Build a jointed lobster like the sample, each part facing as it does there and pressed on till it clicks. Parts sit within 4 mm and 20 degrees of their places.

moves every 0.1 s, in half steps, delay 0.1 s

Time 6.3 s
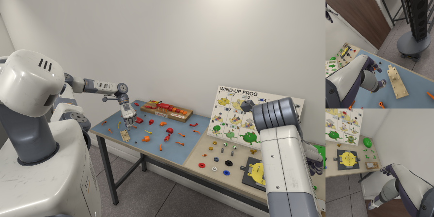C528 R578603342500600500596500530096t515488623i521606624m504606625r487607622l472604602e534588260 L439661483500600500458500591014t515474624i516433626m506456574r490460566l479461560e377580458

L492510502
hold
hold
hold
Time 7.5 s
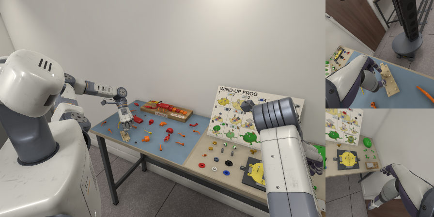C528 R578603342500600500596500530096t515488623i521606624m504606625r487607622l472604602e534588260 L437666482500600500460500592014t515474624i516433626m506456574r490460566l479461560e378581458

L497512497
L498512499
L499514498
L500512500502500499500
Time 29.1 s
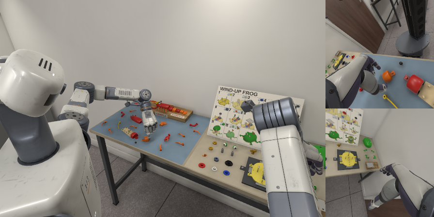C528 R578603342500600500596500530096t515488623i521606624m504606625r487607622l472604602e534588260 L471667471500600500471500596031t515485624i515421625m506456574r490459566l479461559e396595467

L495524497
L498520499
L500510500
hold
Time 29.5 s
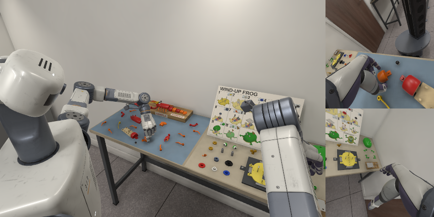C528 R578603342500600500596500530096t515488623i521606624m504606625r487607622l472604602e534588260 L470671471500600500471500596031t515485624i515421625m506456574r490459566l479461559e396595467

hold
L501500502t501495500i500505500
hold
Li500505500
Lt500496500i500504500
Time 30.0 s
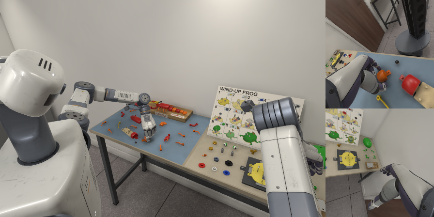C528 R578603342500600500596500530096t515488623i521606624m504606625r487607622l472604602e534588260 L470671471500600500471500596025t515481624i515425625m506456574r490459566l479461559e396596467

Li500504500
Lt500496500i500504500
Lt500496500i500504500
Lt500496500i500504500
Lt500498499i500503499
Lt500494499i501507499m500500497r500500498l500500498
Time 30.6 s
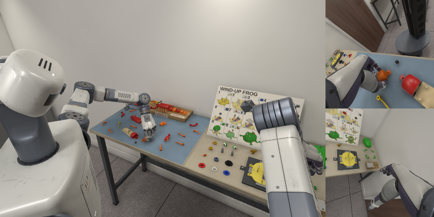C528 R578603342500600500596500530096t515488623i521606624m504606625r487607622l472604602e534588260 L470671471500600500471500596019t515477625i515430625m506456574r490459566l479461559e396596467

L500498500r500500497
L500492500t500493499m500500497l501500497
L500484500t500492499i500507499m500500497r500500497
L500478500m500500497r500500497l501500498
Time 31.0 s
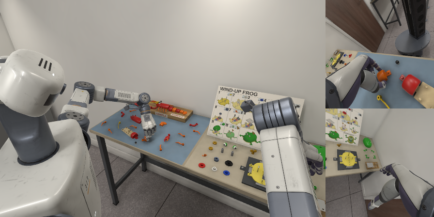C528 R578603342500600500596500530096t515488623i521606624m504606625r487607622l472604602e534588260 L470669471500600500471500596018t515476624i515430626m506456570r491460562l479461556e396595467

L499480498m500500497l500500498
L500488500t501492498i501508498m500500497r499500497l500500498
L500496500
Lm500500497r500499498l500499498
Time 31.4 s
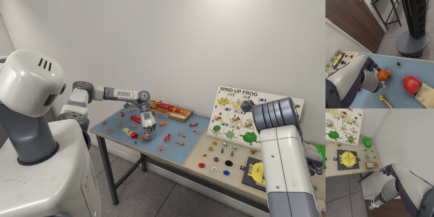C528 R578603342500600500596500530096t515488623i521606624m504606625r487607622l472604602e534588260 L470667471500600500471500596018t515476624i515431625m506456567r490460559l479461554e395595467

hold
L500498500500498500500
L496494501500484500500m500499499r499499499l500499499
L492490502500466500500
L484490503500446500500e445482483
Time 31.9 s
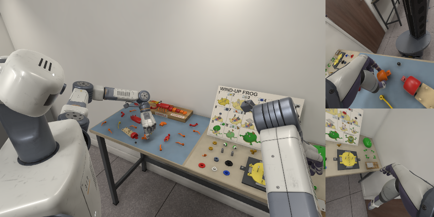C528 R578603342500600500596500530096t515488623i521606624m504606625r487607622l472604602e534588260 L470666471500600500462500592018t515476624i515431625m506455564r490458558l478459552e393594466

L482490501500432500500e432478474
L480492502500422500500e422480467
L480494504499418498500e427472463
L480498504499416498500e433468461
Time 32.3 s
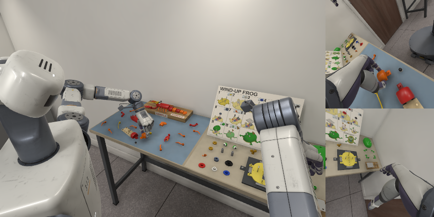C528 R578602342500600500596500530096t515488623i521606624m504606625r487607622l472604602e534588260 L466664471499600500428499569018t515476624i515431625m506455564r490458557l478459552e379590460

L478500504500418500500e443462462
L480500504500418500500e450458463
L480500504500418500500
L482500503500426500500
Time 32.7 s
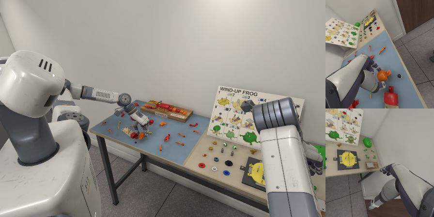C528 R578603342500600500596500530096t515488623i521606624m504606625r487607622l472604602e534588261 L462665472499600500403499522018t515476624i515431625m506455564r490458557l478459552e370582454

L484500503500438500500
L487500504502446499500
L488502501499450498500e508454491
L490502501499452498500e495482491
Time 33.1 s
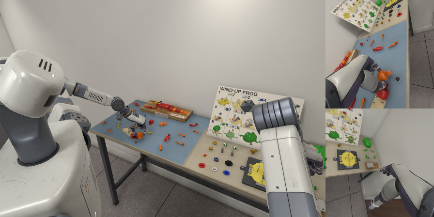C528 R578603342500600500596500530096t515488623i521606624m504606625r487607622l472604602e534588261 L459665473499600500402499478018t515476624i515431625m506455564r490458557l478459552e370570451

L490502501499452498500
L488502503500450500500
L487506504500446500500
L489508505500448500500
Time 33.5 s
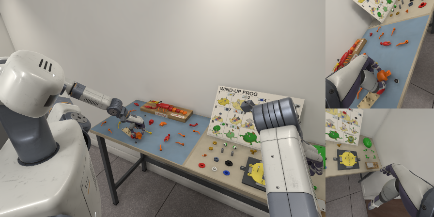C528 R578603342500600500596500530096t515488623i521606624m504606625r487607622l472604602e534588260 L457665473500600499414499448018t515476624i515431625m506455564r490458557l478459552e366575449

L491512505502454499500
L493510504502468499500
L496508501
L498502501500494500500
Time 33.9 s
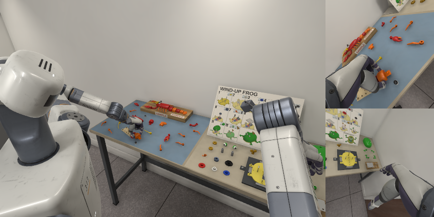C528 R578603342500600500596500530096t515488623i521606624m504606625r487607622l472604602e534588260 L455667474500600500428500431018t515476624i515431625m506455564r490458557l478459552e364580449

hold
hold
L499502502500502500500
L495504504
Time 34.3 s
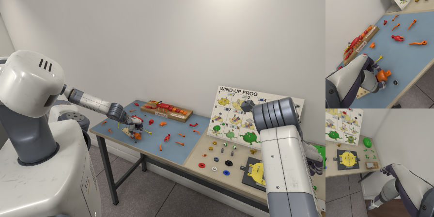C528 R578603342500600500596500530096t515488623i521606624m504606625r487607622l472604602e534588260 L455667474500600500428501430018t515476624i515431625m506455564r490458557l478459552e364580449

L495506504
hold
L500506500
L500508500
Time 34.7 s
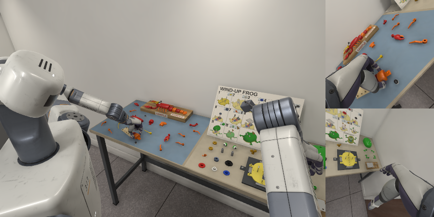C528 R578603342500600500596500530096t515488623i521606624m504606625r487607622l472604602e534588260 L455668474500600500428500430018t515476624i515431625m506455564r490458557l478459552e364580449

L500510500
L500510500
hold
L500504500
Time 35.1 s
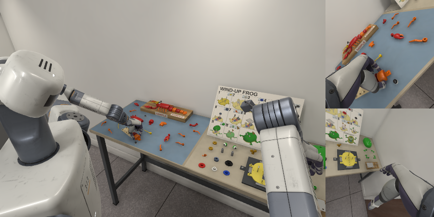C528 R578603342500600500596500530096t515488623i521606624m504606625r487607622l472604602e534588260 L455670474500600500428501430018t515476624i515431625m506455564r490458557l478459552e365581450

hold
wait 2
Lt500496499i500504499
Lt499500500i500501500
Lt500502500i500498500
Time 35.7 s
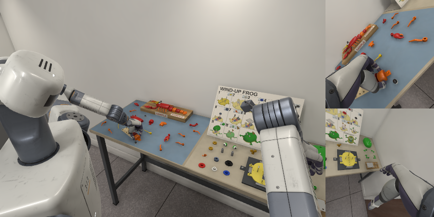C528 R578603342500600500596500530096t515488623i521606624m504606625r487607622l472604602e534588260 L455670474500600500428501430019t515477624i515430625m506455564r490458557l478459552e365581450

Lt500504500i500496500
Li500496500
Li500497500m500500502r500500501l500501501
Lm500501505r500502503l500501504
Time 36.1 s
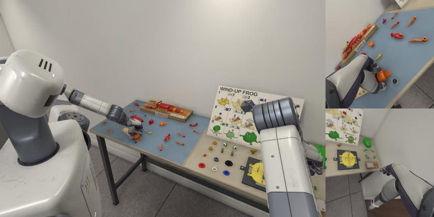C528 R578603342500600500596500530096t515488623i521606624m504606625r487607622l472604602e534588260 L455670474500600500428501431025t515481624i515426625m506455565r490458558l478459553e365581450

Lt500501500m500500506r500501506
Lm500500506l500500503
Lm500501505r500500504
L500494500m500501504l500500502
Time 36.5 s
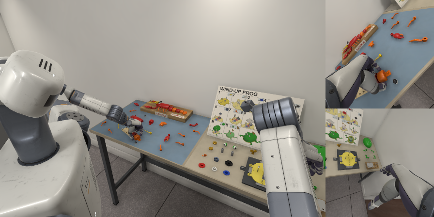C528 R578603342500600500596500530096t515488623i521606624m504606625r487607622l472604602e534588260 L455670474500600500428500430025t515481624i515425625m506456572r490460563l478460556e365581450

L500482500r500500502
L500472500r500500502
L502468499l501500501
L493474498496508499500
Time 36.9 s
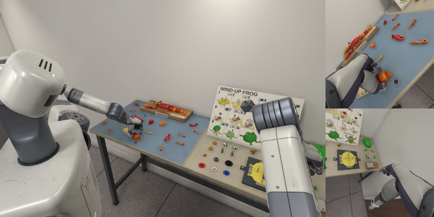C528 R578603342500600500596500530096t515488623i521606624m504606625r487607622l472604602e534588260 L455665474500600500428501431025t515481624i515425625m507457574r490460566l478460558e364579449

L477486492488522493500l501501501
L468496491485530490500
L471498494486528489500e505438482
L480498495490522493500e526436497
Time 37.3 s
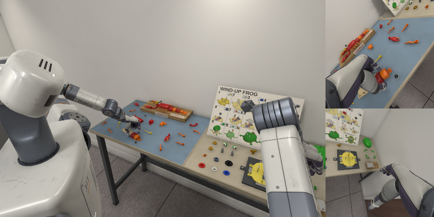C528 R578602342500600500596500530096t515488623i521606624m504606625r487607622l472604602e534588260 L450664472504600492418499443025t515481624i515425625m507457574r490460566l479461559e363569445

L482498503492516494500e518456497
L484500501494514495500e482510487
L491500496494512495500e462542484
hold
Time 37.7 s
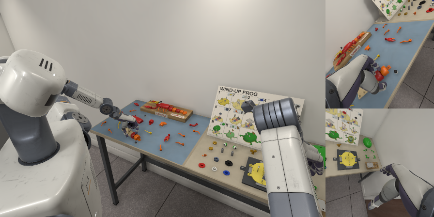C528 R578603342500600500596500530096t515488623i521606624m504606625r487607622l472604602e534588260 L448664472507599487413500451025t515481624i515425625m507457574r490460566l479461559e361568443

hold
hold
L502502499500500500500
hold
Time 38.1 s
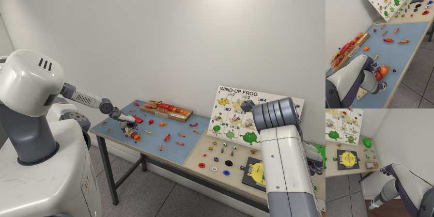C528 R578603342500600500596500530096t515488623i521606624m504606625r487607622l472604602e534588260 L448664472507599486412499452025t515481624i515425625m507457574r490460566l479461559e360569443

hold
L498504501
L498510499499500498500
L498518499
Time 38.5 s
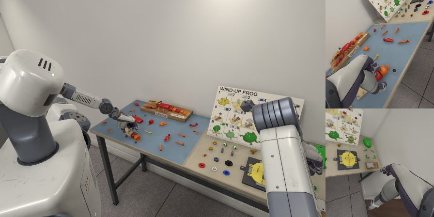C528 R578603342500600500596500530096t515488623i521606624m504606625r487607622l472604602e534588260 L447665472508599486412500452025t515481624i515425625m507457574r490460566l479461559e360570443

L500520500
L498518501i500499500
hold
hold
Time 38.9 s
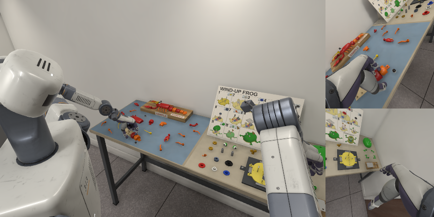C528 R578603341500600500596500530096t515488623i521606624m504606625r487607622l472604602e534588260 L448666472510599487412502452024t515481624i515427625m506457574r490460566l479461559e361570443

Li500498501
Li500497501
L498508499
L498498499
L498488499i500497501
L500478500i500497501
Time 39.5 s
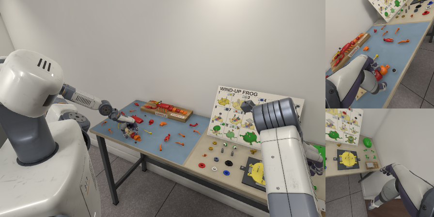C528 R578603342500600500596500530096t515488623i521606624m504606625r487607622l472604602e534588260 L447665472508599486412501452026t515481624i515424626m506457574r490460566l479461559e360570442

L495476512501498502500t500495500i500505500
L485482536502496501500
L472492569503494503500i500507499
L460498599505492503500t500496500i500506499
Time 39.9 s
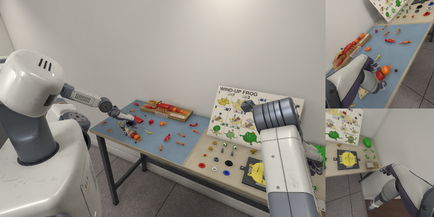C528 R578603341500600500596500530096t515488623i521606624m504606625r487607622l472604602e534588260 L446661476508599487413500450020t515477624i515428626m507457574r490460566l479461559e358571441

L453500618505490503500i500505500
L449500625505488503500t500497500
L448498630506488505500t500497500i500503500r500500499
L448500630508488506500t500498500i500501500r501500500
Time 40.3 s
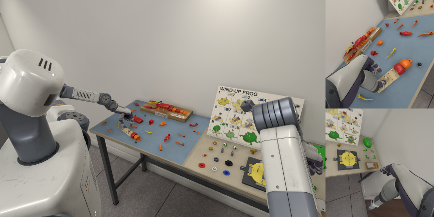C528 R578603342500600500596500530096t515488623i521606624m504606625r487607622l472604602e534588260 L436661501506599491417500444013t515474624i515434625m507457574r490460566l479461559e357580443

L450500629508488506500t500497499i500504499r500500499
L448502630508488506500t500500501i499500500r500500501
L448502630506488505500t500501500i500499500r499500500
L448502630506488505500
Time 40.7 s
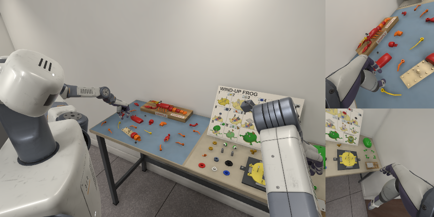C528 R578603342500600500596500530096t515488623i521606624m504606625r487607622l472604602e534588260 L427661526504600495422500438012t515472625i515435625m507457574r490460566l479461559e363587450

L454504620506488505500i500499500
L458506606508488506500
L465510587506490505500r501500500
L471512567
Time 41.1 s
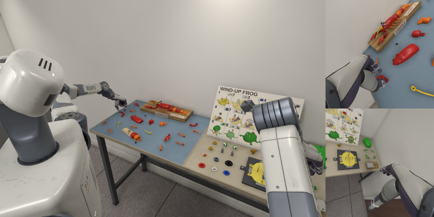C528 R578603342500600500596500530096t515488623i521606624m504606625r487607622l472604602e534588260 L419662545502600498426500433013t515473624i515434625m507457574r490460566l479461559e374593458

L482510545503496503500
hold
L498502507
L498500501
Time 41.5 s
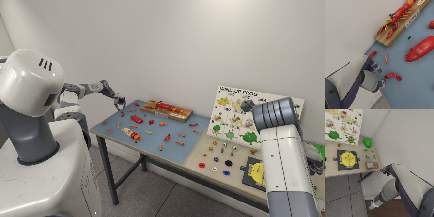C528 R578603342500600500596500530096t515488623i521606624m504606625r487607622l472604602e534588260 L417664552500600499427500431013t515473624i515434625m507457574r490460566l479461559e380595461

hold
L501504498
L507512494
L511522488
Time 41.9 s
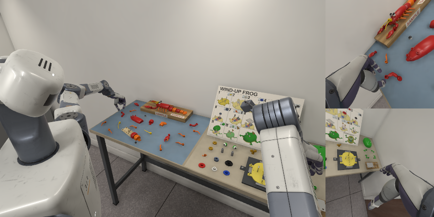C528 R578603342500600500596500530096t515488623i521606624m504606625r487607622l472604602e534588260 L417664552500600500427500431013t515473624i515434625m507457574r490460566l479461559e380595461

L511526488
L508528491
L505524496
L504518499
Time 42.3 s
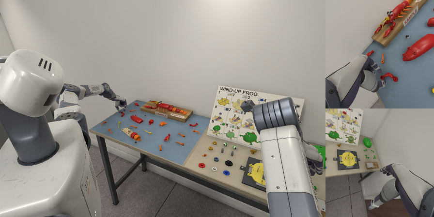C528 R578603342500600500596500530096t515488623i521606624m504606625r487607622l472604602e534588260 L418669550500600500427500431013t515473624i515434625m507457574r490460566l479461559e380596461

L500510500502500499500
hold
hold
Lt500496500i500504500
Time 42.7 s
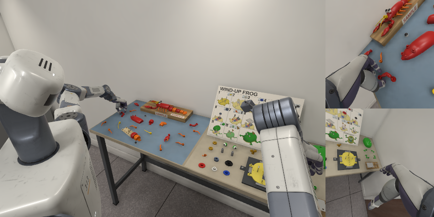C528 R578603342500600500596500530096t515488623i521606624m504606625r487607622l472604602e534588260 L418671550500600500427500431013t515473624i515434625m507457574r491460566l479461559e380596461

hold
Lt500496500i500504500
Lt500497500i500505500
Lt500497500
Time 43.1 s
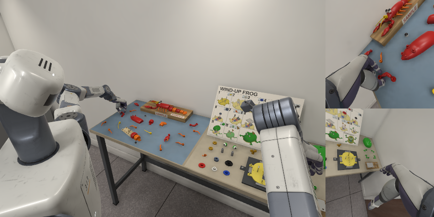C528 R578603342500600500596500530096t515488623i521606624m504606625r487607622l472604602e534588260 L419671550500600501427501431007t515469624i515438625m507457574r491460566l479461559e380596461

Lt500497500i501505500
Lt500497500i501505500
Lt500497500i501505500
Lt500496500i501505500
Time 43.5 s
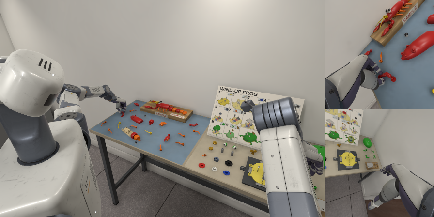C528 R578603342500600500596500530096t515488623i521606624m504606625r487607622l472604602e534588260 L419671550500600501427501431000t515465624i516444626m507457574r490460566l479461559e380596461

Lt499500500i500502500
Lt500496499i500505498m500500499r500500499
Lt501493498i501507497m500500497r500500497l500500497
L500500500
